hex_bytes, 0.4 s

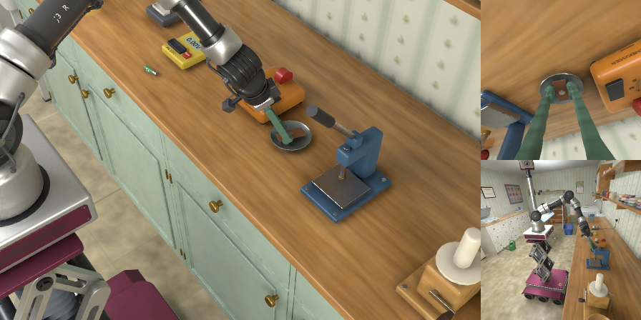R 79 1030 998, 39 91 13, -31 0 95, 26. Camera 1062, -2 75 66, 100 3 0

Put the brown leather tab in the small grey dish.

81380784380580A7FF975
